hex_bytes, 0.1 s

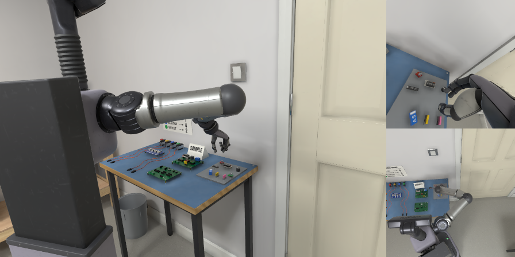R 90 367 1000, -11 98 13, 94 6 33, 22, tips 13 23 104, 20 57 106, 5 57 106, -8 34 55. Base. Camera 495, -2 25 97, 100 7 0

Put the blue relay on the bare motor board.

8137828AC7BE792949B58800800800800800800800800800800800800800800800
